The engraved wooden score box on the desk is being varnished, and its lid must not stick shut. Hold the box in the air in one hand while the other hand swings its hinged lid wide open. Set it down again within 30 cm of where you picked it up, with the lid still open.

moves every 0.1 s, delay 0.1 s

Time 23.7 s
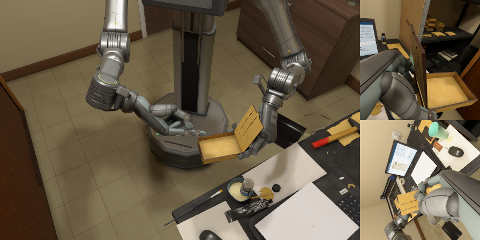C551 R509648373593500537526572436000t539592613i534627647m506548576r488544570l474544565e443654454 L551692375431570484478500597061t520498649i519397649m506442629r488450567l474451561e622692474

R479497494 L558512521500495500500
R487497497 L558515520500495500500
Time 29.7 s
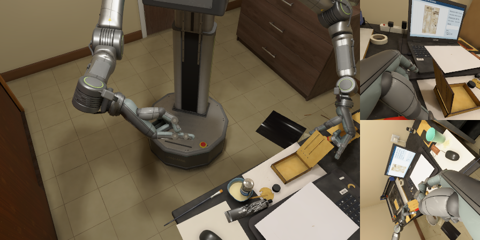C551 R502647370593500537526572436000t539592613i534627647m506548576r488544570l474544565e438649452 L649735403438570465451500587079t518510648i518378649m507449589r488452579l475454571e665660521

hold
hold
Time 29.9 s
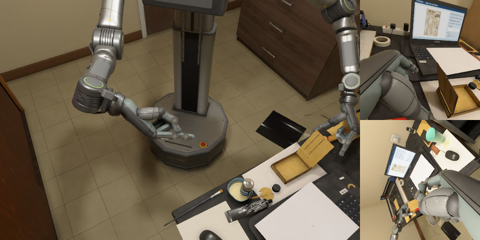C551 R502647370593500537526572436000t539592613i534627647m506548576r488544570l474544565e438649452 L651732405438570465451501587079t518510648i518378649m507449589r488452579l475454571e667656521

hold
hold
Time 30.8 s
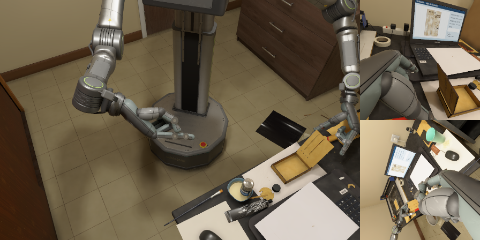C551 R502647370593500537525572436000t539592613i534627647m506548576r488544570l474544565e438649452 L651732405437570465451500587079t518510648i518378649m507449589r488452579l475454571e668655522

hold
hold
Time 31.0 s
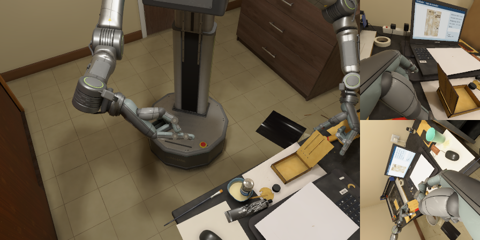C551 R502647370593500537525572436000t539592613i534627647m506548576r488544570l474544565e438649452 L651732405437570465451500587079t518510648i518378649m507449589r488452579l475454571e668655522

hold
hold
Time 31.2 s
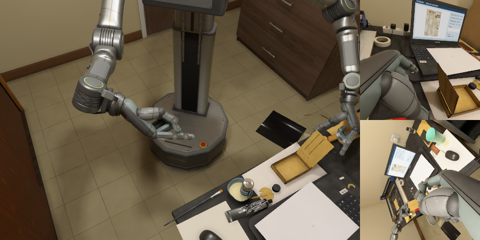C551 R502647370593500537525572436000t539592613i534627647m506548576r488544570l474544565e438649452 L651732405437570465451500587079t518510648i518378649m507449589r488452579l475454571e668655522

hold
hold
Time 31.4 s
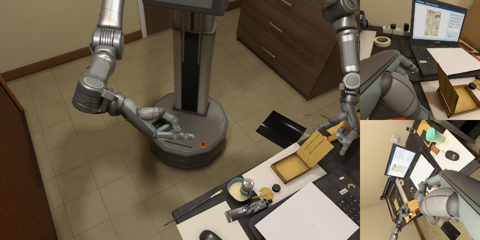C551 R502647370593500537525572436000t539592613i534627647m506548576r488544570l474544565e438649452 L651732405437570465451500587079t518510648i518378649m507449589r488452579l475454571e668655522

done
